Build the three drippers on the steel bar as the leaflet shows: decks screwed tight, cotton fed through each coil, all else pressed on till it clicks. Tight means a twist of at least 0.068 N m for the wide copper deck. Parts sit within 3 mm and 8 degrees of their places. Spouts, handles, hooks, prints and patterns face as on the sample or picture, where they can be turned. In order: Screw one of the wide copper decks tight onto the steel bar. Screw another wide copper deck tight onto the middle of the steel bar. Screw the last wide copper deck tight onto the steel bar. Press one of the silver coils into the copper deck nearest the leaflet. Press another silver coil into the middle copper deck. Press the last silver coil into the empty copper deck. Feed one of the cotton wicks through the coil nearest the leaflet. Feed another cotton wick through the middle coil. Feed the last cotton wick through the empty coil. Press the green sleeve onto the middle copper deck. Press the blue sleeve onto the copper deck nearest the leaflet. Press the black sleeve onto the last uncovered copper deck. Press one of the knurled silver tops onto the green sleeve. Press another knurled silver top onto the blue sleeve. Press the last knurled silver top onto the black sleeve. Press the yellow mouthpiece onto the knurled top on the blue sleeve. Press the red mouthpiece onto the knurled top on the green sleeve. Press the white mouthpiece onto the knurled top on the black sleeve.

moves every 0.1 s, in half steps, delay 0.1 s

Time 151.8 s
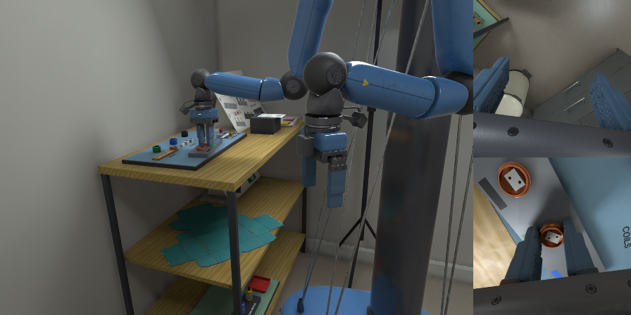C517 R470577537500600500427500568028e548525519 L541569398500600500524500403094e618523417

R500498500500588500500
R500498500500570500500
R500498500500540500500
hold
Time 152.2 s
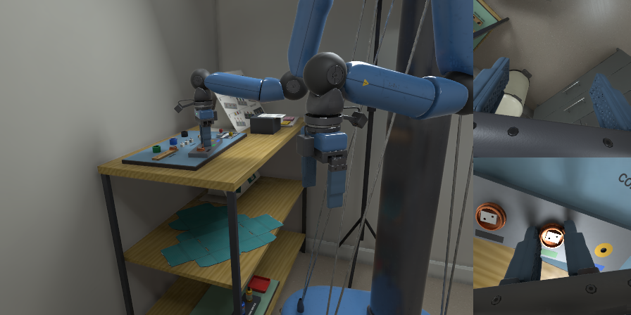C517 R470577537500600500476500597029e548525519 L541569398500600500524500403094e618523417

hold
R502498500500502500510
R502498500500502500508
hold
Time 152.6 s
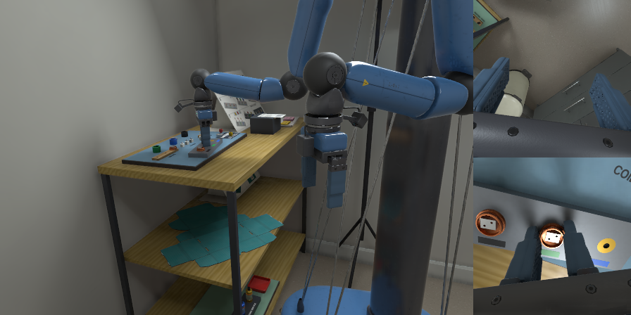C517 R470577537500600500478500598029e548525519 L541569398500600500524500403094e618523417

hold
hold
hold
hold
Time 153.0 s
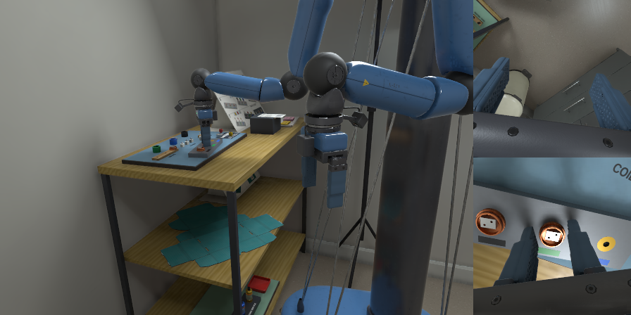C517 R471577537500600500479500598036e548525519 L541569398500600500524500403094e618523417

hold
R500484500
R498470500500496500500
R488472499500476500500
R478480499500454500500
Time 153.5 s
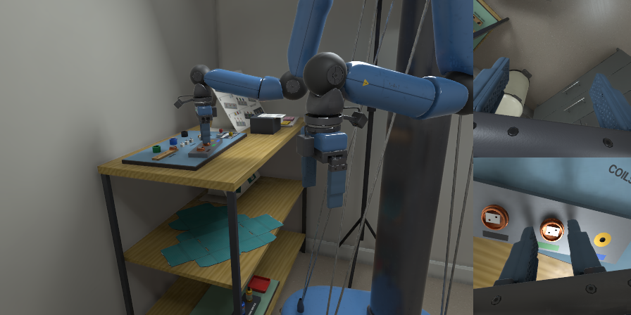C517 R470573537500600500472500596036e547525519 L541569398500600500524500403094e618523417

R470488498500440500500
R468496498500434500500
R468498500500428500500
R470500500500424500500
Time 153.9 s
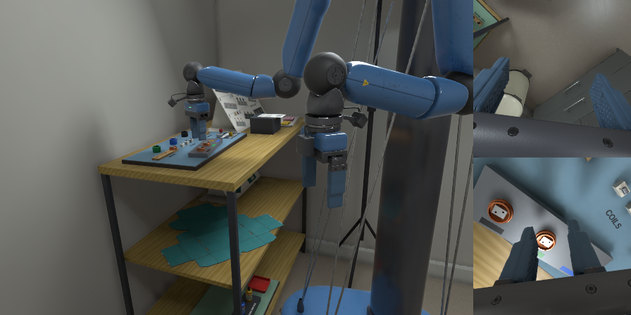C517 R463571536500600500429500571036e540523520 L541569398500600500524500403094e618523417

R470500498500422500500
R470500498500420500500
R470500498500418502500
R470500498500418502500
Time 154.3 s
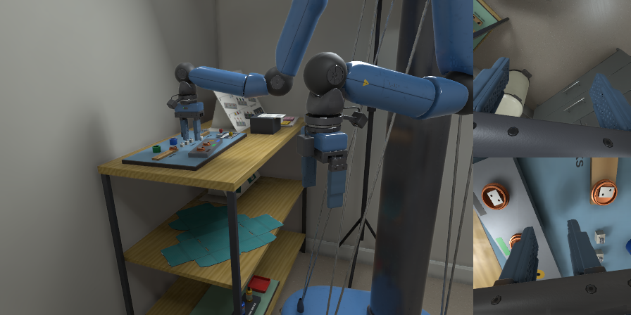C517 R457571536500600500403500525036e535522521 L541569398500600500524500403094e618523417

R470502498500418500500
R470500498500418500500
R470502498500418500500
R468502500500420500500
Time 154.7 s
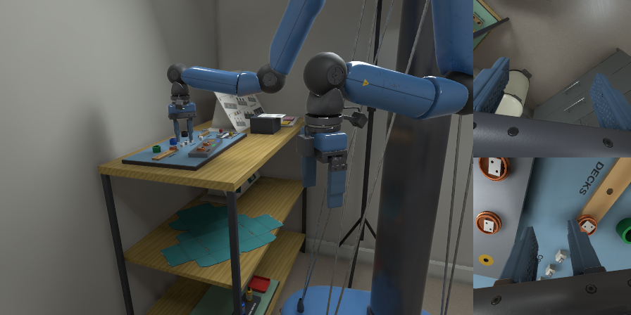C517 R449572536500600500410500456036e528518522 L541569398500600500524500403094e618523417

R468502500500422500500
R470502498500428500500
R472502499500440502500
R476504499500454502500
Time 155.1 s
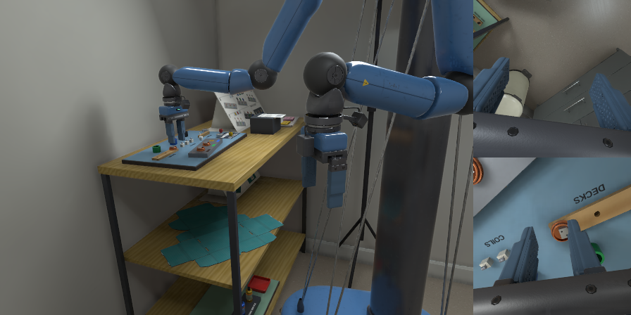C517 R442573535500600500445500416036e521515522 L541569398500600500524500403094e618523417

R484504499500470500500
R492502500500482500500
R496502500500490500500
hold
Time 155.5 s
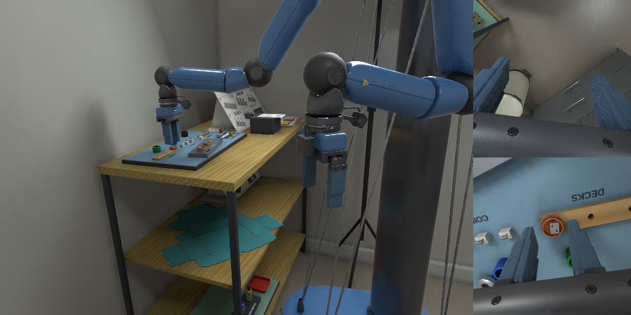C517 R440573535500600500460500408036e519514523 L541569398500600500524500403094e618523417

hold
R500500500
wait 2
R500512500
R500524500
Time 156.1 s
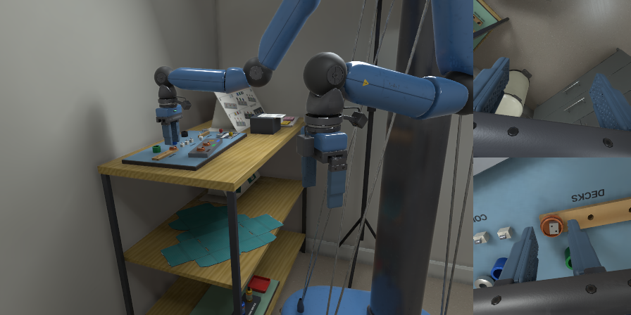C517 R440575535500600500460500408036e519514523 L541569398500600500524500403094e618523417

R500524500502500500500
R500516500
R502510500
R500506500
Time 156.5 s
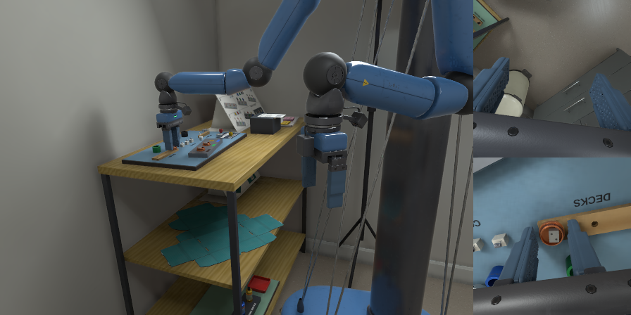C517 R440579535500600501460500408036e519514522 L541569398500600500524500403094e618523417

hold
hold
R502500500500500500464
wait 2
R500498500
hold
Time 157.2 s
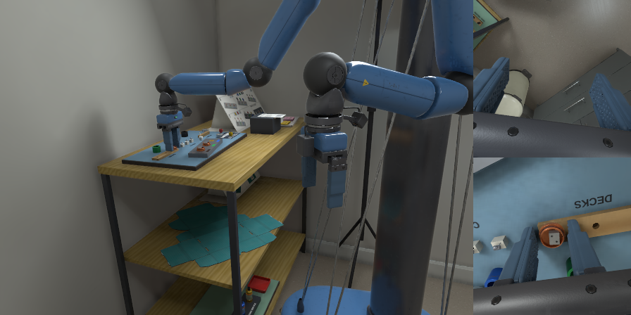C517 R440579535500600501460500408029e519514522 L541569398500600500524500403094e618523417

hold
hold
hold
R500492500
R500482500
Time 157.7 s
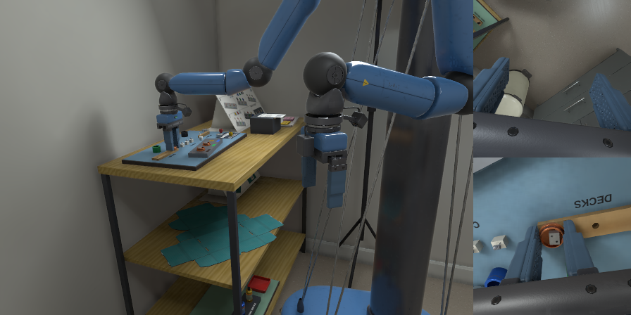C517 R440579535500600501460500408028e519514522 L541569398500600500524500403094e618523417

R500472500
R504466502500494500500
R518470509500472500500
R533478516500446500500
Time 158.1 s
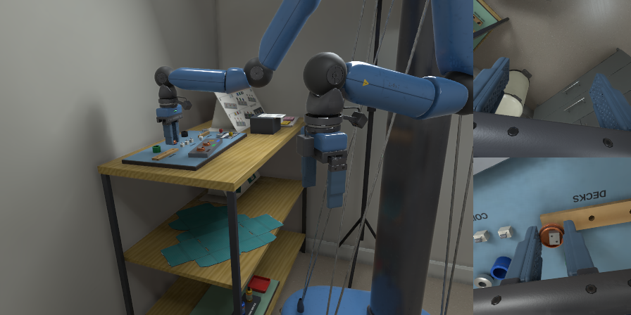C517 R440573536499600501465500406028e519514522 L541569398500600500524500403094e618523417

R541488520500428500500
R543496522500420498500
R541500522500416498500
R539500520500410500500
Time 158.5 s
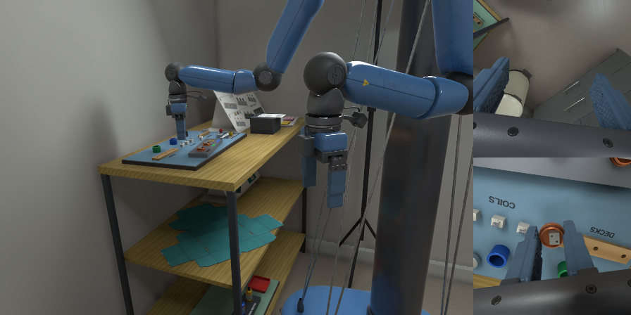C517 R450571541500600500527500404028e528518523 L541569398500600500524500403094e618523417

R539502520500410500500
R539502520502410498500
R539500520502408500500
R539500520500408500500
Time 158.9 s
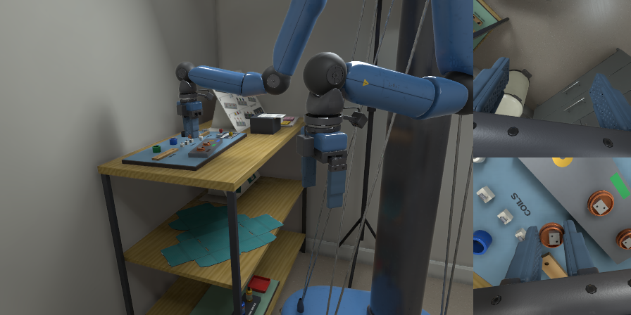C517 R459571545499600500583501444028e536521523 L541569398500600500524500403094e618523417

R541502520500410500500
R541502520500412500500
R543502520500416498500
R541502520502424498500
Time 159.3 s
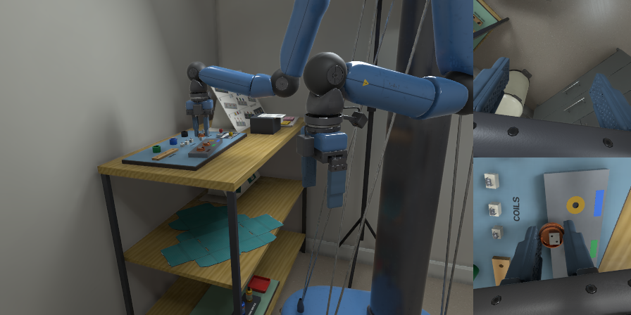C517 R468571550500600500600500507028e543524523 L541569398500600500524500403094e618523417

R535506520502438500500
R527508513500454500500
R516508507500476500500
R506508502
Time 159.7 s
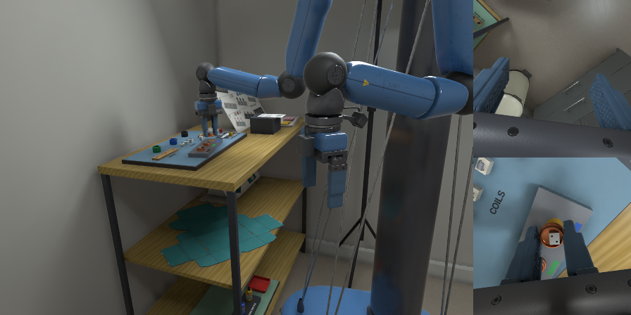C517 R474573553500600500591500541028e547525522 L541569398500600500524500403094e618523417

hold
R498502500500500500500
hold
hold
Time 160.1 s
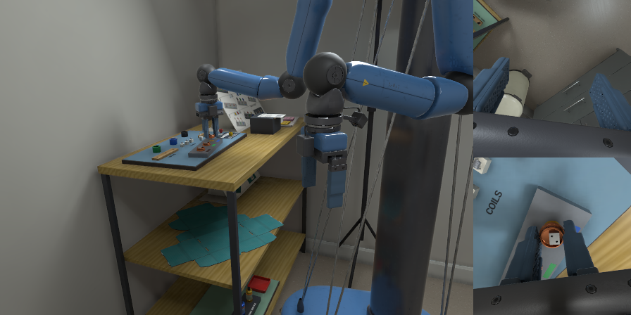C517 R474574553500600500591500541028e547525522 L541569398500600500524500403094e618523417

hold
R502504500
R502510500
R500510500
R500506500
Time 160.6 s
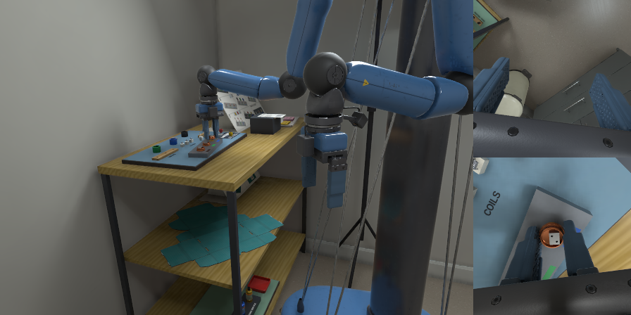C517 R474576553500600500591500541028e548525522 L541569398500600500524500403094e618523417

R500504500
R500506500
hold
hold
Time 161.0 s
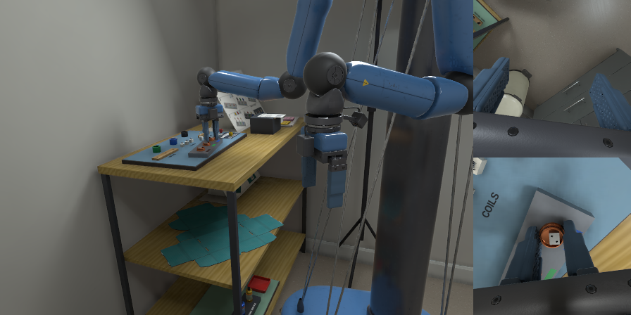C517 R474577553500600500591500541028e548525522 L541569398500600500524500403094e618523417

R500500500500528500500
R500500500500560500500
R500500500500582500500
R500500500500596500500
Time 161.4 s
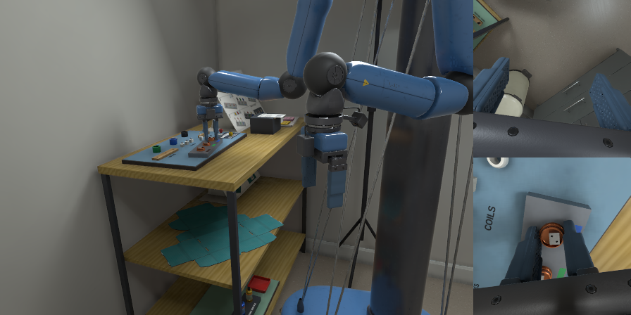C517 R474577553500600500600500503028e548525522 L541569398500600500524500403094e618523417

R500500500500602500500
R500500500500604500500
R500500502500604500500
R500500502500604500500
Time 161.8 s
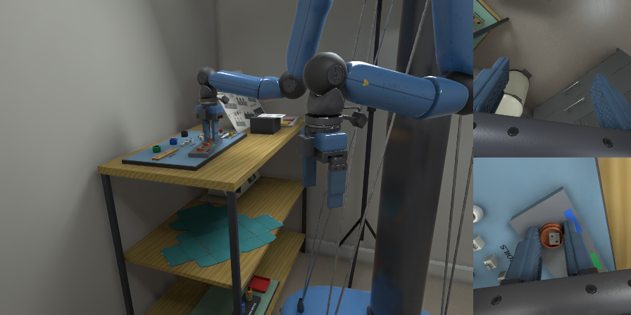C517 R474577553500600500573500431028e547525522 L541569398500600500524500403094e618523417

R498500502500606500500
R498500502500604500500
R498500502500604502500
R498500502500604502500
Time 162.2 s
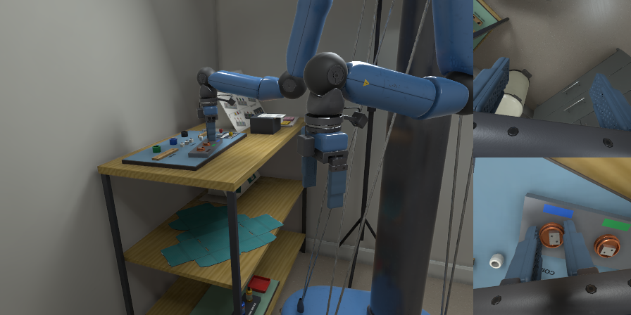C517 R474577553500600500502500400028e547525522 L541569398500600500524500403094e618523417

R498500502500604500500
R498500502500604500500
R498500502500606502500
R498500502500604502500
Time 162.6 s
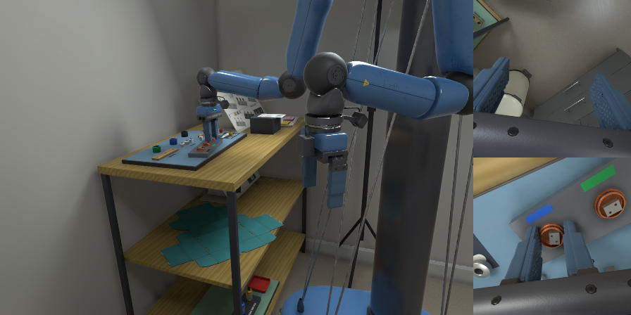C517 R474577553500600500430500429028e547525522 L541569398500600500524500403094e618523417

R500500502500604500500
R500500502500604502500
R500500502500606502500
R500500502500604500500
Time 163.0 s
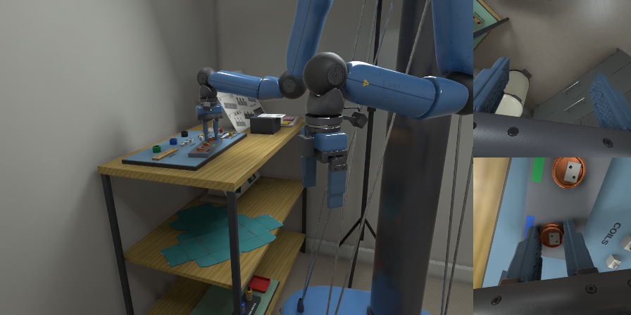C517 R474577553500600500400500501028e547525522 L541569398500600500524500403094e618523417

R500500502502604500500
R500500502502604502500
R500500502500604500500
R500500502500606500500
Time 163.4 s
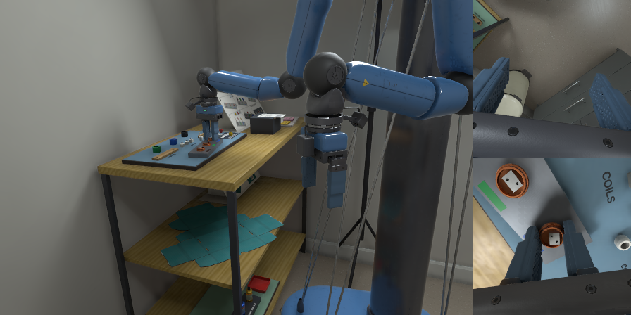C517 R474577553500600500430501572028e547525523 L541569398500600500524500403094e618523417

R500500502502604500500
R500500502500600500500
R500500502500586500500
R500500502502568500510
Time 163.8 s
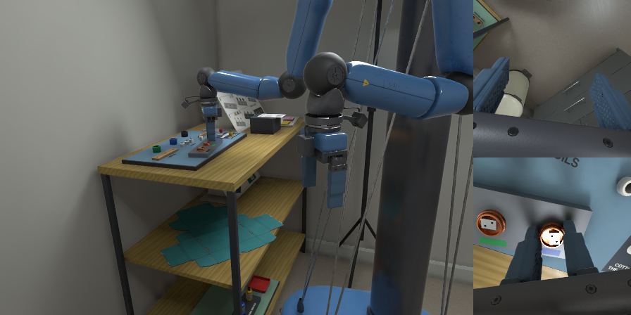C517 R474577553500600500497500600028e547525523 L541569398500600500524500403094e618523417

R500500502502540500508
R500500502500512500500
R500500502500476500500
R500500500502442500500
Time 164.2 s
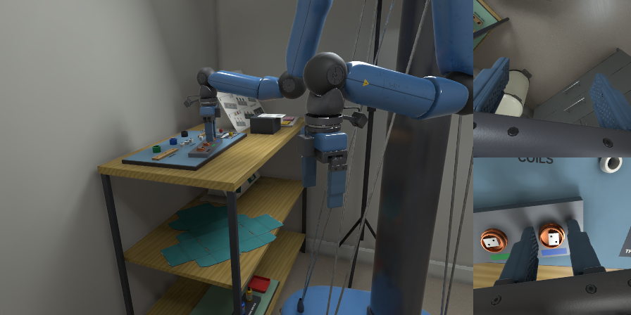C517 R474577554500600500507500600036e547525523 L541569398500600500524500403094e618523417

R502500500502416500500
R502500498500402500500
R500500498500396500500
R500500500500394500500
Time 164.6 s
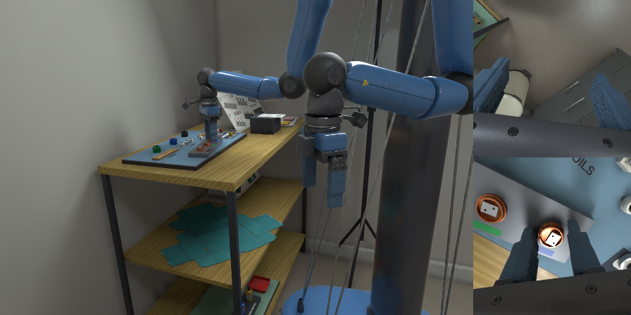C517 R474577553500600500440500580036e548525522 L541569398500600500524500403094e618523417

R500500500500392500500
R500500500500392500500
R500500500500394500500
R500500500500394500500
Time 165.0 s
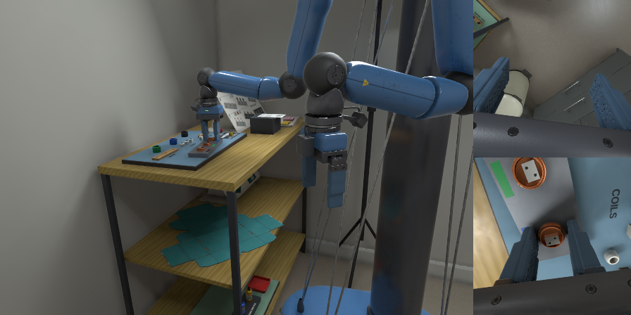C517 R474577553500600500401500511036e548525522 L541569398500600500524500403094e618523417

R500498500500394500500
R500498500500394500500
R500500500500394500500
R500500500500394500500
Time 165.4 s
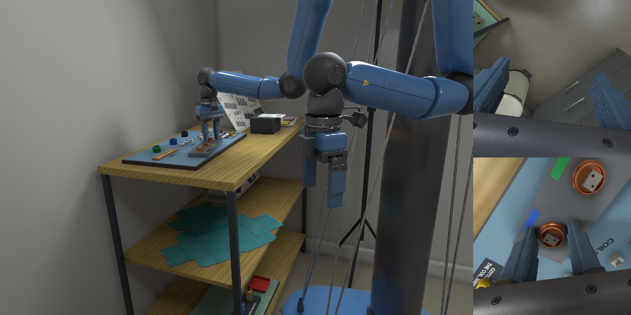C517 R474577553500600500423500436036e548525522 L541569398500600500524500403094e618523417

R500500500500394500500
R500500500502394500500
R500500500502394500500
R500498500500394500500
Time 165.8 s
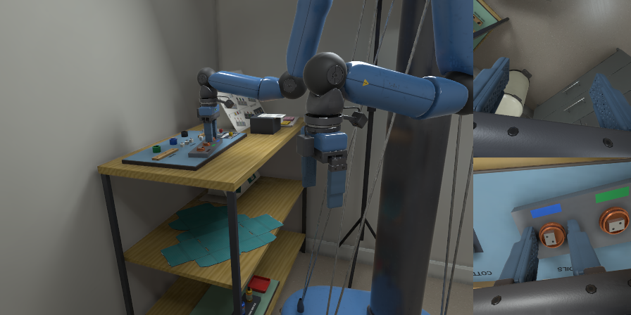C517 R474577553500600500493500400036e548525522 L541569398500600500524500403094e618523417

R500498500500394498500
R500500500500394500500
R500500500500394500500
R502500500500394500500
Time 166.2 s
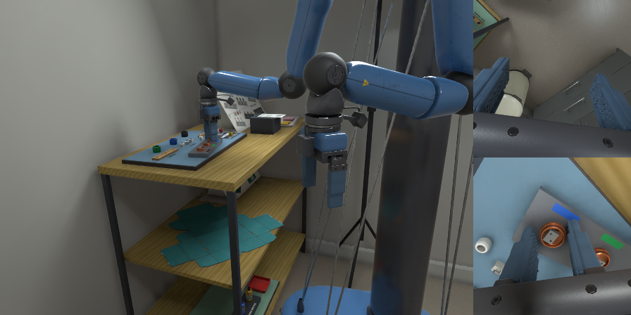C517 R474577553500600500567500426036e547525522 L541569398500600500524500403094e618523417

R500500500500394500500
R500500500500394500500
R500500500502394500500
R500500500502394500500
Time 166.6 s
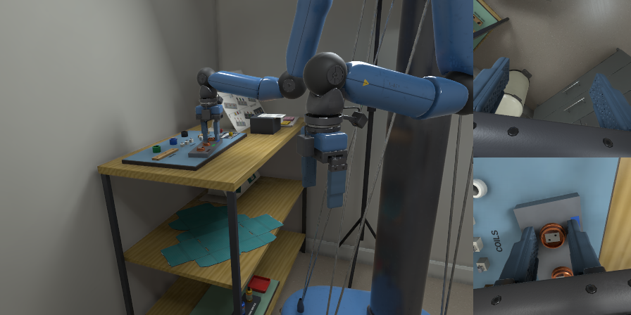C517 R474577553500600500600500498036e547525522 L541569398500600500524500403094e618523417

R500500500500394500500
R500498500500396500489
R500498500500410500500
R500500500500428500500
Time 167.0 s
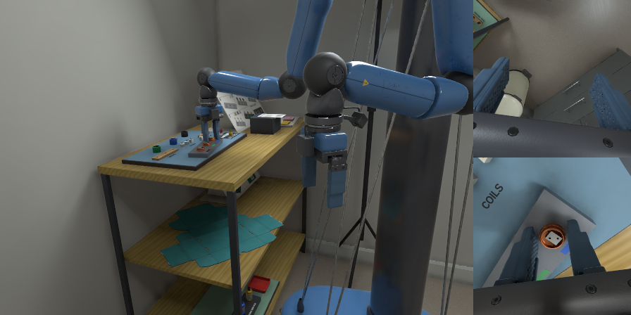C517 R474577553500600500574500567029e547525522 L541569398500600500524500403094e618523417

R500500500500458500500
hold
R500500500500498500495
hold
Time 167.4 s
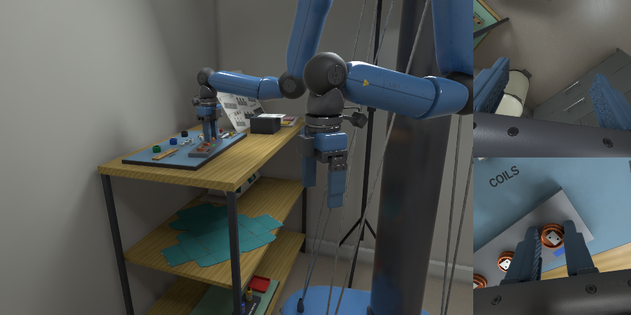C517 R474577553500600500560500580028e547525522 L541569398500600500524500403094e618523417

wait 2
R500500500500530500500
R500500500500562500500
R500500500500584500500
R500500500500598500500
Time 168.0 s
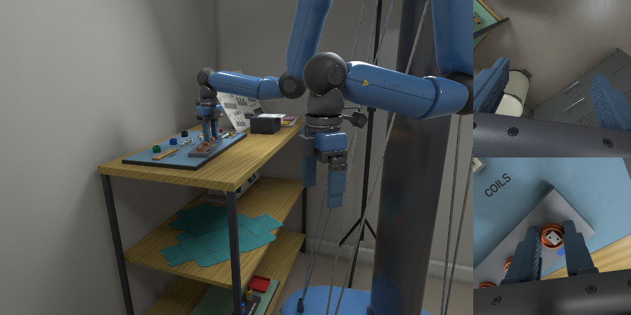C517 R474577553500600500582500558028e547525522 L541569398500600500524500403094e618523417

R500500500500604500500
R500500500500606500500
R500500500500606500500
R500500500500606500500
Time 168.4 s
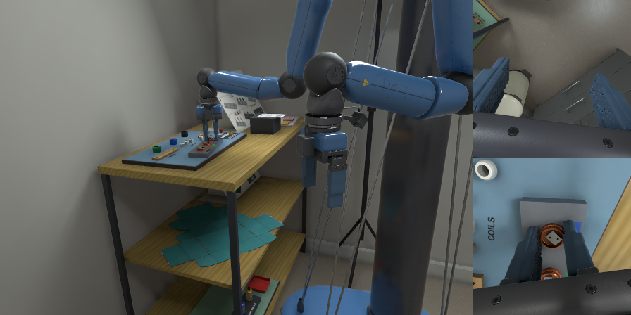C517 R474577553500600500600500492028e547525522 L541569398500600500524500403094e618523417

R500500500500606502500
R498500500500606502500
R498500500500606500500
R498500500500606500500
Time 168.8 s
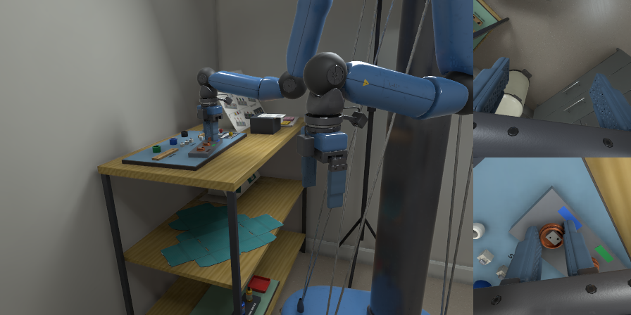C517 R474577553500600500555500416028e547525522 L541569398500600500524500403094e618523417

R498500500500606502500
R498500500500608502500
R498500500500606500500
R498500500500606500500
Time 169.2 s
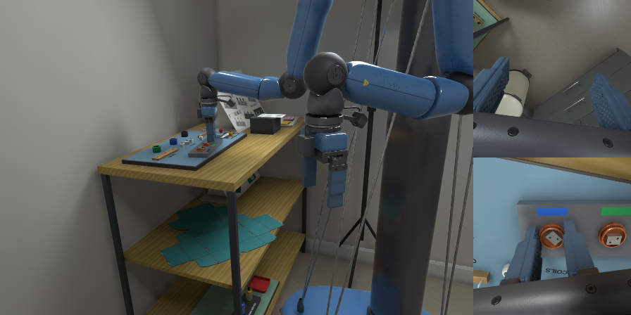C517 R474577553500600500477500403028e547525522 L541569398500600500524500403094e618523417

R498500502500606500500
R498500502500606500500
R498500502500606500500
R498500502500606500500
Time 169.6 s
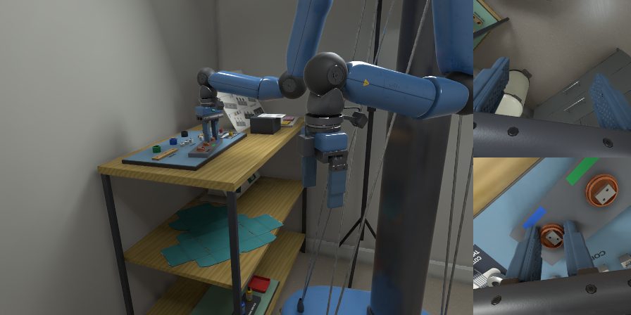C517 R474577553500600500414500449028e547525522 L541569398500600500524500403094e618523417

R500500502502606500500
R500500502502606500500
R500500502500608500500
R500500502500606500500
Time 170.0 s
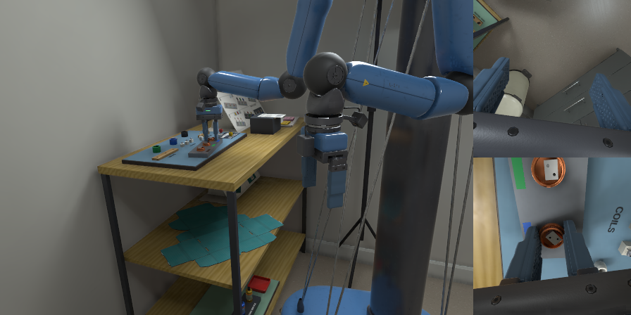C517 R474577553500600500402500517028e547525522 L541569398500600500524500403094e618523417

R500500502500606500500
R500500502500606500500
R500500502500606500500
R500500502500604500500
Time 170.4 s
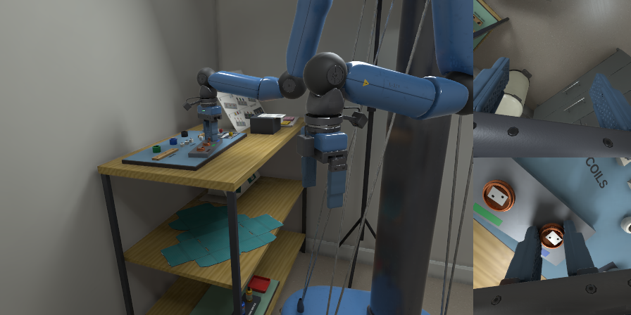C517 R474577553500600500453500588028e547525522 L541569398500600500524500403094e618523417

R502500500500588500500
R502500500500568500510
R502500500500540500508
R502500500500512500500
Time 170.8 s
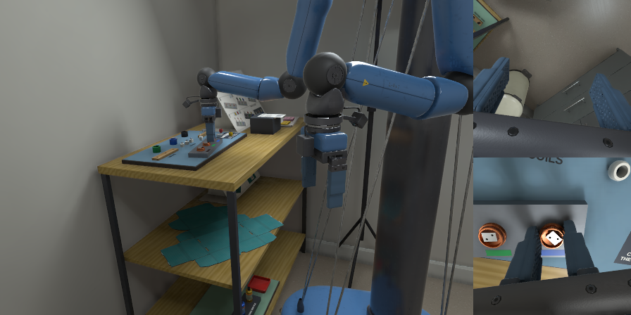C517 R474577553500600500512500599028e548525522 L541569398500600500524500403094e618523417

R500500500500476500500
R500500500500442500500
R500500500500416500500
R500500500500402500500
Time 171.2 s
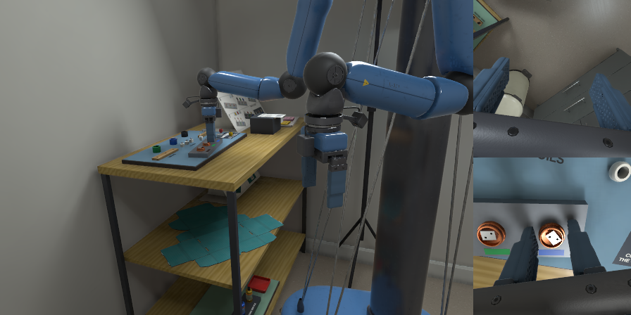C517 R474577553500600500485500599036e548525522 L541569398500600500524500403094e618523417

R500498500500396500500
R500498500500394500500
R500500500500394500500
R500500500500392500500
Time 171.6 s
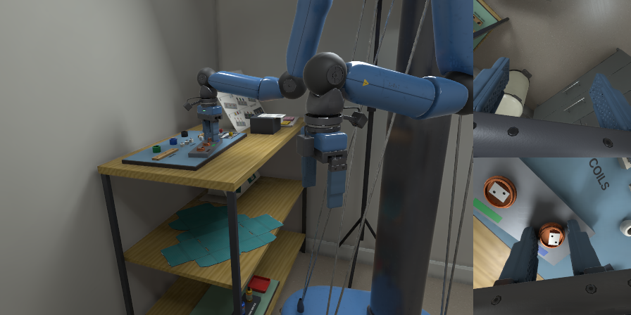C517 R474577553500600500419500559036e547525522 L541569398500600500524500403094e618523417

R500498500500392500500
R500498500500394500500
R500500500500394500500
R500500500500394500500
